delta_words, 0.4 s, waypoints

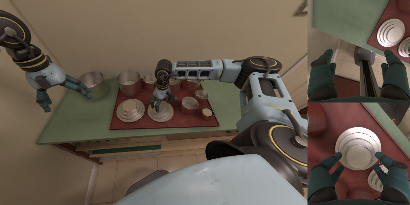R 41 480 373, 0 100 0, -72 0 -69, 75, tips 18 -46 131, 19 46 131, -19 45 131, -19 -46 131. L -310 297 254, 0 100 0, 89 0 45, 112, tips 19 66 131, 19 -66 131, -19 -66 131, -19 66 131. Base. Camera 567, 0 78 62, 100 0 0

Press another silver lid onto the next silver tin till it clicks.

R down 23 away 1 tipaway 0 open 1t500500500i500500500m500500500r500500500 L right 0 tipaway 0
